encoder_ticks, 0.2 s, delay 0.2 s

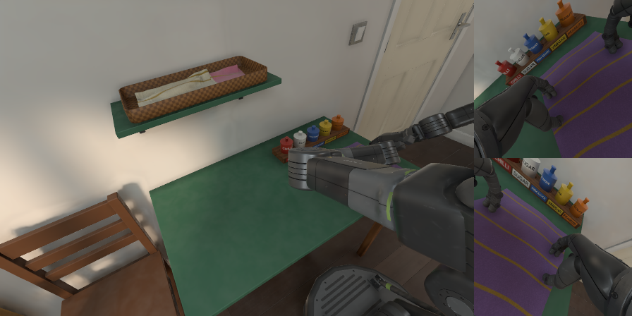R joints 53 73 -96 113 15 -37 80, 381 -320 765, 0 6 -100, 100 5 0, 46, tips 14 16 124, 24 77 125, 6 79 125, -10 41 65, -21 39 59. L joints 63 -1 -107 88 23 -77 103, 384 -130 765, 0 -5 -100, -100 9 -1, 46, tips 15 -17 124, 23 -76 125, 6 -79 125, -10 -40 65, -21 -39 59. Torso joints 323. Base. Camera 47 490 1416, 69 -30 -66, -48 -87 -10
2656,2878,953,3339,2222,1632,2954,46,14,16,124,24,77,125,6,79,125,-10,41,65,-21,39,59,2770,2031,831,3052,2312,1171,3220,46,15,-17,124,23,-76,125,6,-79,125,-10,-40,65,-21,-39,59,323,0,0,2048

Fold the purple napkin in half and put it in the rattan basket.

2646,2882,953,3344,2208,1632,2965,8,17,42,119,23,64,123,6,64,122,-10,40,60,-20,40,55,2764,2033,828,3057,2309,1168,3225,8,16,-40,120,22,-64,123,6,-64,123,-10,-40,60,-21,-39,55,323,0,0,2048
